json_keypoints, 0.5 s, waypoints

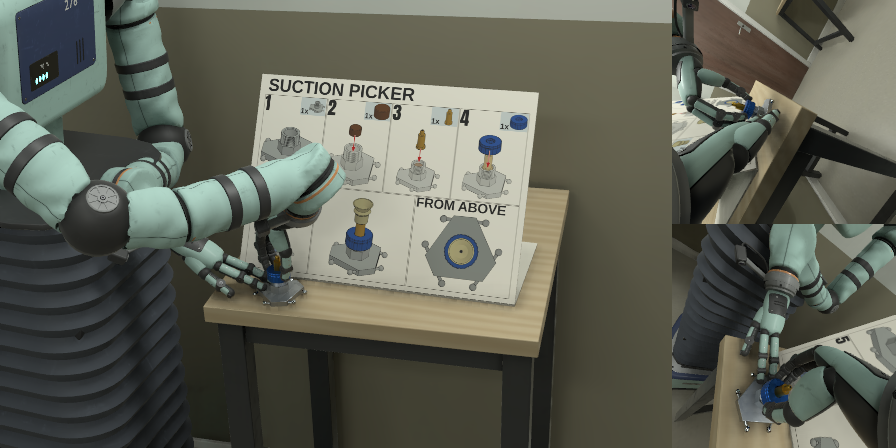R 414 -1 45, 0 0 -100, -78 62 0, 29, tips 13 18 104, 20 59 105, 5 60 105. L 305 8 -21, 7 25 -97, -100 -1 -8, 31, tips 47 -87 63, 22 -127 72, 3 -135 77. Base. Camera 1040 -1273 827, -34 82 -45, 93 36 -5
{"right": {"points": [413.8, -1.4, 165.0, 433.4, -16.7, 45.1, 394.8, 13.9, 45.0], "thumb": [12.9, 17.8, 104.2], "index": [20.2, 59.1, 105.2], "middle": [5.3, 60.1, 105.4]}, "left": {"points": [296.9, -21.6, 95.5, 279.7, 7.5, -22.5, 331.1, 8.2, -18.6], "thumb": [46.6, -86.9, 62.7], "index": [21.9, -127.2, 72.1], "middle": [2.9, -134.9, 77.1]}, "base": [0.0, 0.0, 0.000]}

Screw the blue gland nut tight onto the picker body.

{"right": {"points": [415.5, -2.4, 163.5, 413.4, -18.2, 43.5, 418.4, 13.5, 43.5], "thumb": [13.6, 27.9, 102.4], "index": [19.1, 53.2, 103.7], "middle": [5.4, 53.5, 103.0]}, "left": {"points": [303.2, -20.9, 84.2, 284.8, 9.6, -31.7, 319.8, 10.1, -31.9], "index": [25.8, -101.3, 97.1], "middle": [6.9, -112.2, 100.2]}, "base": [0.0, 0.1, 0.000]}
